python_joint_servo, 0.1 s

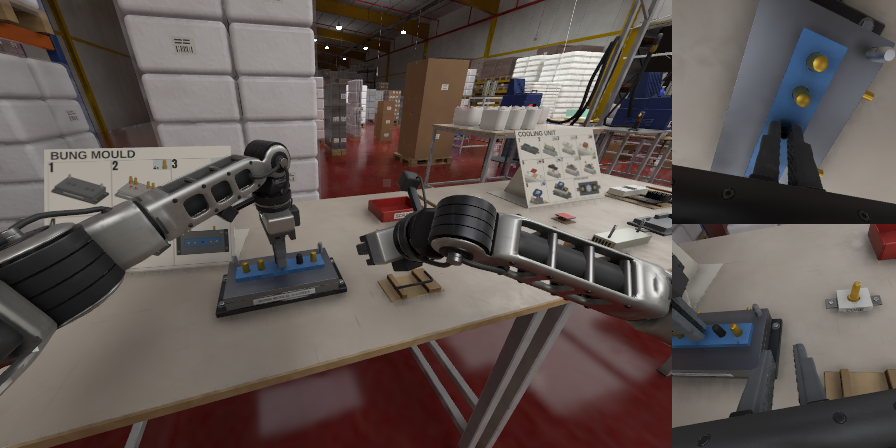R joints 71 47 -64 122 -136 70 50, 521 -105 969, 75 32 -58, 39 -92 0, 20. L joints 88 9 -72 54 -102 103 153, 566 71 920, 0 -1 -100, 94 34 0, 9. Torso joints 315. Base. Head -5 27. Camera 131 -8 1219, 89 -8 -45, -9 -100 0
right.servo_j([1.248, 0.817, -1.120, 2.128, -2.367, 1.214, 0.873])
right.gripper.move(0.020)
left.servo_j([1.541, 0.159, -1.256, 0.942, -1.778, 1.795, 2.675])
left.gripper.move(0.009)
torso.move(0.315)
base.move(0.000, 0.000, 0.000)
head.move(-0.087, 0.467)

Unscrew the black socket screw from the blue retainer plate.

left.servo_j([1.545, 0.162, -1.266, 0.941, -1.768, 1.791, 2.473])
left.gripper.move(0.024)
head.move(-0.088, 0.467)
